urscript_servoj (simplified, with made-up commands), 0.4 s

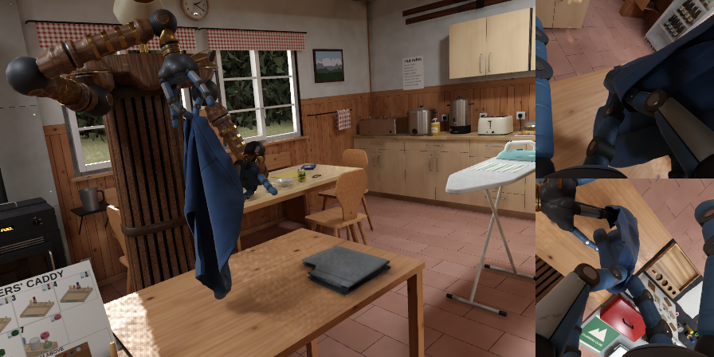R joints 38 97 -71 108 91 -97 154, 679 -90 1465, 24 8 -97, 13 -99 -5, 0, tips 0 -9 178, 116 0 177, 3 11 177, -116 0 177. L joints 56 25 -77 114 45 -53 153, 736 -1 1185, 62 -68 -40, 13 -42 90, 0, tips 0 9 181, 127 0 173, 4 -7 183, -123 0 174. Torso joints 571. Base. Camera 1796 -564 1481, -82 53 -20, 56 82 -10
right: servoj([0.6591, 1.6990, -1.2335, 1.8890, 1.5898, -1.6895, 2.6837])
right: rq_move(255)
right: set_thumb([0.000, -0.009, 0.178])
right: set_index([0.116, 0.000, 0.177])
right: set_middle([0.003, 0.011, 0.177])
right: set_ring([-0.116, 0.000, 0.177])
left: servoj([0.9802, 0.4346, -1.3425, 1.9890, 0.7782, -0.9191, 2.6631])
left: rq_move(255)
left: set_thumb([0.000, 0.009, 0.181])
left: set_index([0.127, 0.000, 0.173])
left: set_middle([0.004, -0.007, 0.183])
left: set_ring([-0.123, 0.000, 0.174])
set_torso([0.571])
set_base([0.000, 0.000, 0.0000])

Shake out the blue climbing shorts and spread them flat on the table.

right: servoj([0.6815, 1.6905, -1.2241, 1.9246, 1.5975, -1.6948, 2.6559])
right: set_thumb([0.000, 0.021, 0.154])
right: set_middle([0.000, -0.030, 0.142])
right: set_ring([-0.115, 0.000, 0.177])
left: servoj([0.9474, 0.5678, -1.3103, 1.9961, 0.8150, -0.9760, 2.5975])
left: set_thumb([0.000, -0.029, 0.152])
left: set_index([0.129, 0.000, 0.170])
left: set_middle([0.000, 0.047, 0.137])
left: set_ring([-0.115, 0.000, 0.177])
